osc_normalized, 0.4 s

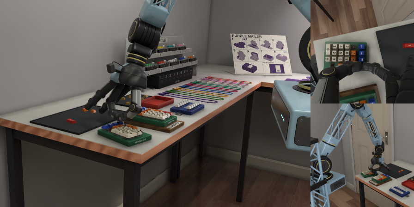R 619 -66 35, 18 33 -93, 85 -52 -2, 0, tips 0 -11 158, 30 124 158, 0 9 161, -30 124 158. Camera 286 900 340, 21 -95 -24, -97 -23 4

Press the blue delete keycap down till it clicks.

[0.000, 0.000, -0.072, 0.000, 0.000, 0.000, 1.00, 0.000, 0.006, 0.001, 0.000, -0.053, 0.044, 0.000, -0.006, 0.000, 0.000, -0.053, 0.044]
